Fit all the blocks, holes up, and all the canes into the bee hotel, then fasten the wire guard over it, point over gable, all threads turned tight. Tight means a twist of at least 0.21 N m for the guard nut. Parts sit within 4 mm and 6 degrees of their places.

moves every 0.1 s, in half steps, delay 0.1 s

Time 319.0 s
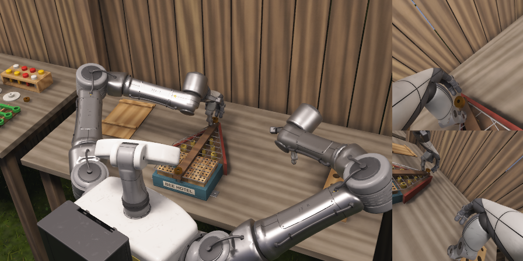C536 R563755556500600500511500599060t512513634i526589636m507589635r489543571e583688446 L503770629500600500452500412046t514480634i526418635m507417635r489457568e400710600

hold
Lr500500501
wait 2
L497500493500490500500
L492500484500474500500
L491498476500464500500
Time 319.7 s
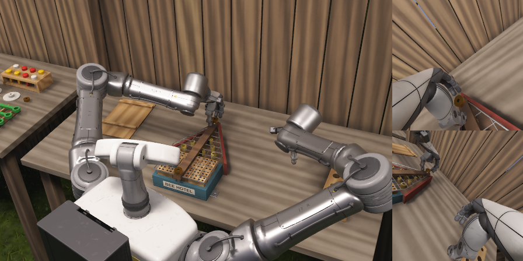C536 R563755556500600500511500599060t512513634i526589636m507589635r489543571e583688446 L502771628500600500457500410047t513481634i525418635m507417635r489457571e401710600

L495496474500460500500
L512498476501460502500
L539500479501462502500i500502500e585492498
L550498481500462500500i500504500m500504500
L546498480500462500500i500502500m500508499
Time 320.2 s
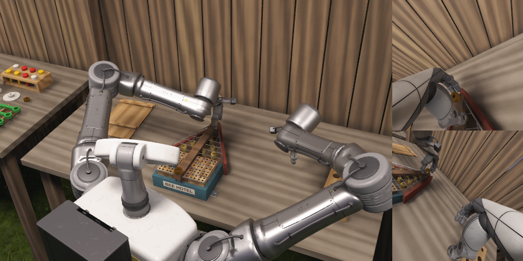C536 R562755557500600499511501599060t512513634i526589636m507589635r489543571e583688446 L506771624500600500491500400051t513481634i525417635m507410636r489457571e411708600

L526498484501460502500m500510499
L505498485501460502500i500499500m500507499
L486498486500460500500m500501500
L471498485500462500500
L458500486501462502500m498499500e509494496
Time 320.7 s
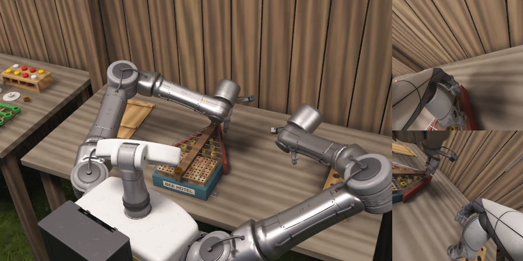C536 R563755556500600500511500599060t512513634i526589636m507589635r489543571e583688446 L510770620501600500526500403045t513481634i526417635m509421634r489457571e426707599

L450504487498462501500m498494501e499492498
L453506494498472501500m499492502
L459504505498486501500
L473504514i500492501m500499500
L493502522i501492501
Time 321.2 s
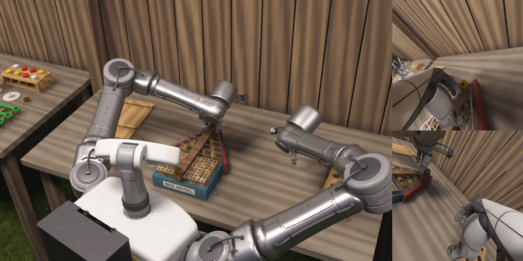C536 R563755556500600500511500599060t512513634i526589636m507589635r489543571e584688446 L500771619500600500547500412048t513481634i525418635m507417635r489457571e423705598

L514498527i500499500
L532496528
L547498527i502502500
L555498522i502507500
R501500497 L552498508i501508500
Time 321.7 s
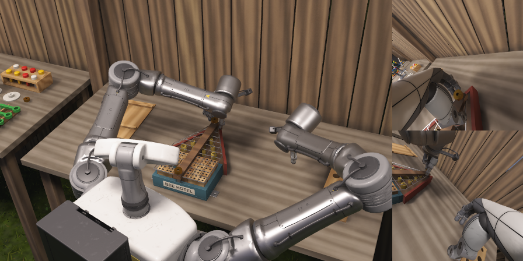C536 R562755557500600500511500599060t512513634i526589636m507589635r489543571e583688446 L506771626500600499548500412052t513481634i526414636m506413636r489457571e428707598

L544498496i500503500m501508500
L524498484i499500500m501509499
L502496476m500507499
L480496471i500499500m500501500
L463498469m499499500e475490503
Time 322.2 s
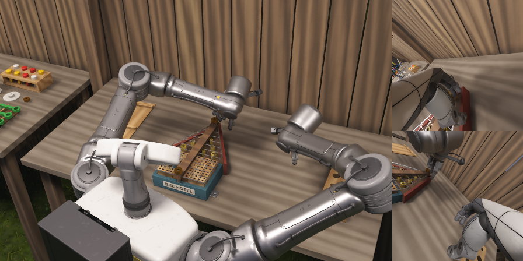C536 R563755556500600500511500599060t512513634i526589636m507589635r489543571e584688446 L513771623500600500547500411047t513481634i525418636m508419635r489457571e436708597

L448500470m498498500e464488505
L438502477m497492502
L444504489m498491502
L456504502i500493501m499497501
L475504514i500491501m501500500
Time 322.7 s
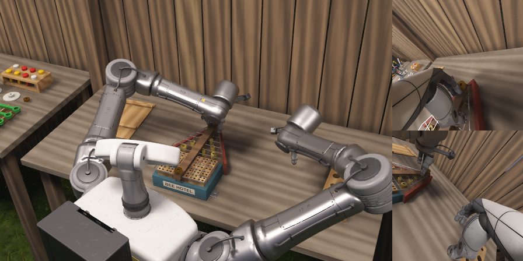C536 R563755556500600500511500599060t512513634i526589636m507589635r489543571e584688446 L501770618501600501546500411046t513481634i525421635m506416636r489457571e424705598

L495502521i500493500
L514498527
L532498528m500501500
L532498522i502501500
L521498509i502505500
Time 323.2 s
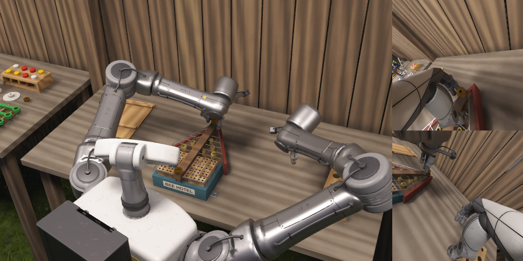C536 R563755557500600500511500599060t512513634i526589636m507589635r489543571e584688446 L504771625500600499547500412051t513481634i525410635m507417636r489457571e427707598

Li501507500
Li500506500
Li500507500
L515498499i499508500m501504499
L536498505i499508499
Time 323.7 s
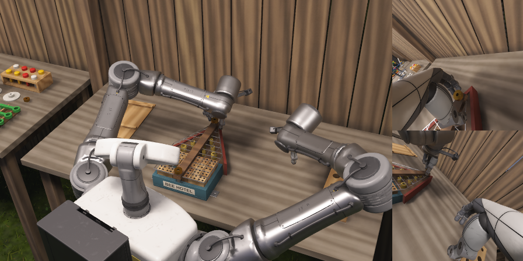C536 R563755556500600500511500599060t512513634i526589636m507589635r489543571e584688446 L505771625500600500547500412051t513481634i527414636m506415636r489457571e428707598

L546498504i499507499m501506498
L543500494i500501499m501510498
L524498484i500497500m500511498
L502496476e511492494
L480496471m499499501e491490499
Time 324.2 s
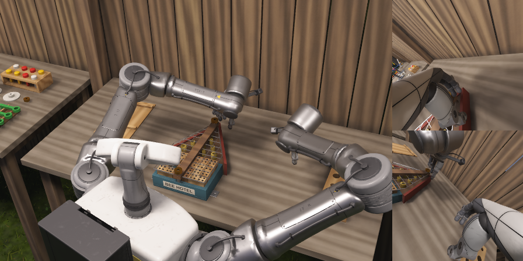C536 R563755556500600500511500599060t512513634i526589636m507589635r489543571e584688446 L513771625500600500547500412045t513481634i526419635m507421634r489457571e436709597

L465498469m499496501
L450504470
L442506477m498491502
L444506489m499491502
L455502500i500493502m500497501
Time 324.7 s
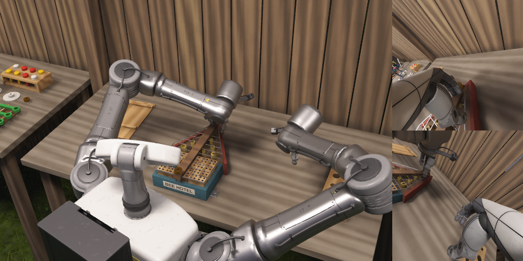C536 R563755556500600500511500599060t512513634i526589636m507589635r489543571e584688446 L504770618500600501546501411044t513481634i526424634m506417635r489457571e429706598

L473502513i500491501m501501500
L495500521i500495501
L514498527i500499500
L532498528m500501500
L547498527i502502500
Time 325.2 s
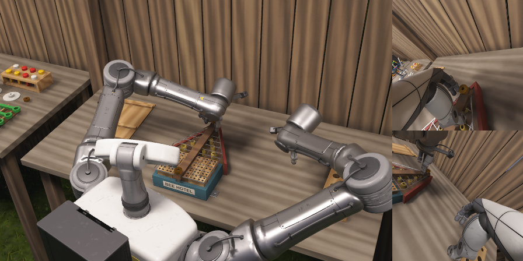C536 R563755556500600500511500599060t512513634i526589636m507589635r489543571e584688446 L501771622500600500547500412050t513481634i524413636m507417635r489457571e424707599

L555500520i502506500
L550498509i501508499e551506489
L542498497i500503499m501508498
L523496483m500509498
L503496475i500499501m500506499
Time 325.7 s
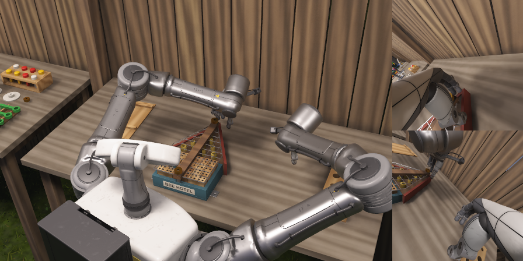C536 R563755556500600500511500599060t512513634i526589636m507589635r489543571e583688446 L513771626500600499547500412047t513481634i526419635m507417635r489457571e435708597

L480498471m500501500
L463500469i500499500m499499500
L448502470m498496501
L442504477m498492503
L446504488m499492503
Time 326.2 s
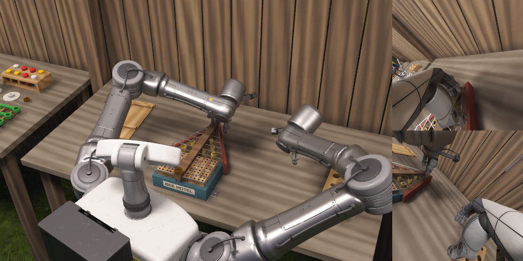C536 R563755556500600500511500599060t512513634i526589636m507589635r489543571e584688446 L507770618501600501546501411044t513481634i526422635m507421634r489457571e431707597

L455502500i499493501m500497501
L473502513i500491501m500500499
L493500522m500501499e500500500
L514498527i500499500
L532498528m500501500
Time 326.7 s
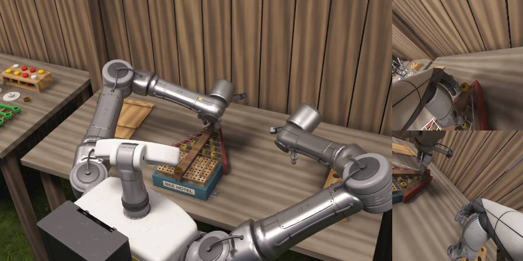C536 R563755557500600500511500599060t512513634i526589636m507589635r489543571e583688446 L500771621500600500547500412049t513481634i525415635m506417635r489457571e423706599

L547498527
L555498520i502506500
L550498509i501508500
L541498495i500503500m502508499
L519498499m501509499
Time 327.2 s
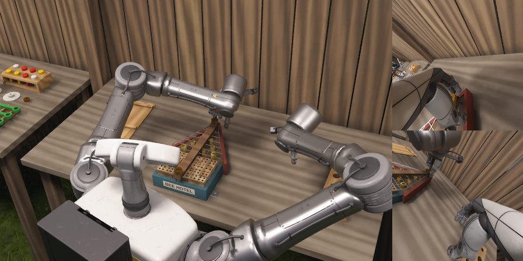C536 R563755557500600499511500599060t512513634i526589636m507589635r489543571e583688446 L512771627500600499547500412049t513481634i526418635m507414636r489457571e435709597

L491496516t500501500i500501500m500504499
L462498523t500497500i500503500m500502500
L437500513t501496500m500503500e449494511
L442500500t500500501i500501500m500499500
Lt500493499i500504499m500504499r500500499
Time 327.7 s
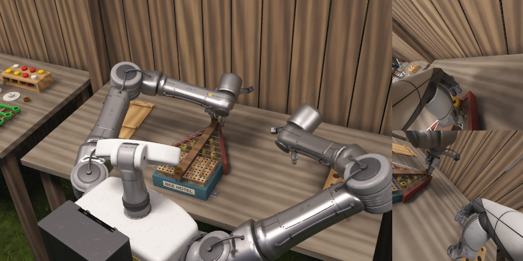C536 R563755556500600500511500599060t512513634i526589636m507589635r489543571e583688446 L504771630500600500547500412042t514479634i525421635m507420635r489457571e429708598

L494498496t500499500i500501500m500501500r500500501
Lt500496499i500502500m500502500r499500500
Lt500501501i500498501r500500501
L504498488i500499500
L512498470
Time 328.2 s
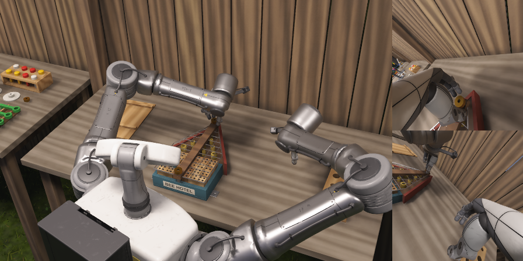C536 R563755556500600500511500599060t512513634i526589636m507589635r489543571e583688446 L503771629500600500547500412038t514476634i526422636m507422635r489457571e426708599

L528498472
L542498493m500501500
L549498499
L545500494i500502500m500511499
L526498484m499513498
